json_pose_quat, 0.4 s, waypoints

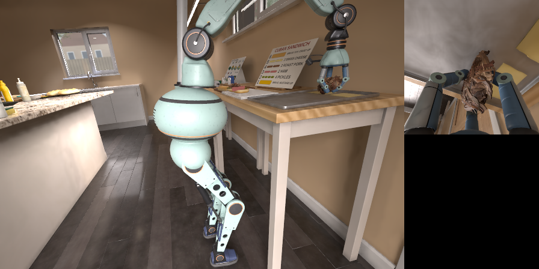R 465 -191 917, 0 0 -100, 100 -3 0, 10, tips 0 -13 144, 11 7 143, -10 7 143. Base. Camera -184 -825 1028, 16 93 -32, 98 -20 -9
{"arm": {"position": [0.465, -0.191, 0.917], "rotation": [0.000, 0.718, 0.696, 0.002], "gripper": 0.010, "thumb": [0.000, -0.013, 0.144], "index": [0.011, 0.007, 0.143], "middle": [-0.010, 0.007, 0.143]}, "base": [0.000, 0.000, 0.000]}

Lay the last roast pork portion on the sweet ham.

{"arm": {"position": [0.442, -0.142, 0.982], "gripper": 0.000, "thumb": [0.000, -0.010, 0.143], "index": [0.009, 0.005, 0.142], "middle": [-0.009, 0.005, 0.142]}}
